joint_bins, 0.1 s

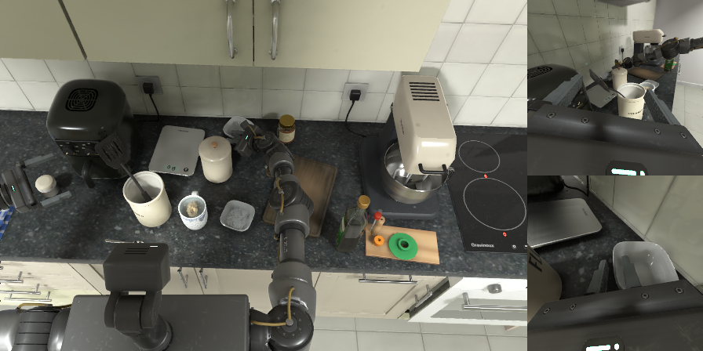R joints 80 9 -125 26 10 31 -94, 844 -100 34, 57 67 -47, 82 -48 30, 26. L joints 5 76 12 117 -29 32 -116, 492 352 298, 51 -86 -7, -83 -47 -30, 110. Torso joints 749. Base. Camera -113 -193 1223, 55 -2 -84, -1 -100 2

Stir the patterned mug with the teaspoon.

128 128 128 127 128 129 128 59 128 128 128 128 128 128 128 255 128 128 128 128
